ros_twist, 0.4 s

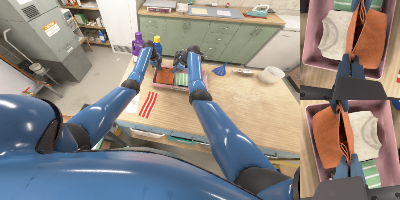R 756 -38 138, 18 38 -91, 98 0 20, 8. L 756 74 137, 19 -38 -90, -98 0 -20, 7. Base. Camera 97 15 703, 52 11 -85, 21 -98 0

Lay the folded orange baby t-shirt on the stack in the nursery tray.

right_twist: {linear: {x: 0.025, y: 0.001, z: -0.019}, angular: {x: -0.01, y: -0.06, z: 0.00}}
right_gripper: {position: 0.007}
left_twist: {linear: {x: 0.025, y: 0.000, z: -0.017}, angular: {x: 0.01, y: -0.06, z: 0.00}}
left_gripper: {position: 0.006}
cmd_vel: {linear: {x: 0.000, y: 0.000}, angular: {z: 0.000}}
